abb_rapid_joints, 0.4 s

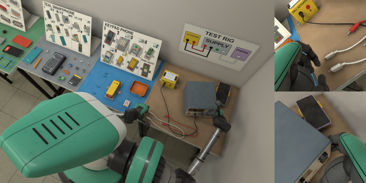R joints 0 30 21 98 42 -71 49, 475 -424 900, 23 58 -78, 65 -69 -32, 96, tips 15 -12 123, 21 112 122, 4 110 125, -13 106 122, -28 103 103. L joints 31 20 -78 110 -2 -80 73, 337 -74 835, 0 -6 -100, -99 17 -1, 9, tips 17 -30 106, 18 -64 108, 6 -43 74, -10 -40 66, -21 -39 59. Torso joints 343. Base. Camera -40 -230 1988, 40 20 -89, 38 -92 -4
T_ROB_R: MoveAbsJ [0.3,30.3,20.7,97.5,41.6,-71.5,48.7], vmax, fine, tool0;
T_ROB_R: g_MoveTo 96.0;
T_ROB_R: Set_thumb [14.8,-12.2,122.8];
T_ROB_R: Set_index [21.1,111.6,121.8];
T_ROB_R: Set_middle [3.9,109.7,124.6];
T_ROB_R: Set_ring [-12.7,106.4,121.9];
T_ROB_R: Set_little [-28.0,103.2,102.9];
T_ROB_L: MoveAbsJ [31.1,19.9,-77.7,109.8,-1.7,-80.1,72.6], vmax, fine, tool0;
T_ROB_L: g_MoveTo 8.9;
T_ROB_L: Set_thumb [17.5,-29.8,106.3];
T_ROB_L: Set_index [17.9,-64.5,107.8];
T_ROB_L: Set_middle [6.2,-43.1,73.9];
T_ROB_L: Set_ring [-9.9,-40.1,65.9];
T_ROB_L: Set_little [-21.4,-39.2,59.5];
Set_torso [342.7];
Set_base [0.0,0.0,0.0];

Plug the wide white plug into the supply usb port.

T_ROB_R: MoveAbsJ [-1.9,28.9,20.4,101.6,40.5,-72.3,50.6], vmax, fine, tool0;
T_ROB_R: g_MoveTo 95.5;
T_ROB_R: Set_thumb [14.9,-11.6,123.1];
T_ROB_R: Set_index [20.9,100.0,126.2];
T_ROB_R: Set_middle [3.8,103.5,125.6];
T_ROB_R: Set_ring [-12.8,106.6,121.8];
T_ROB_R: Set_little [-28.2,103.7,102.4];
T_ROB_L: MoveAbsJ [30.9,20.5,-77.7,110.4,-1.7,-80.0,72.8], vmax, fine, tool0;
T_ROB_L: g_MoveTo 9.2;
T_ROB_L: Set_thumb [17.5,-29.6,106.4];
T_ROB_L: Set_index [17.9,-64.6,107.9];
T_ROB_L: Set_middle [6.4,-43.2,73.2];
T_ROB_L: Set_little [-21.1,-39.3,59.6];
Set_base [0.1,-0.2,0.0];
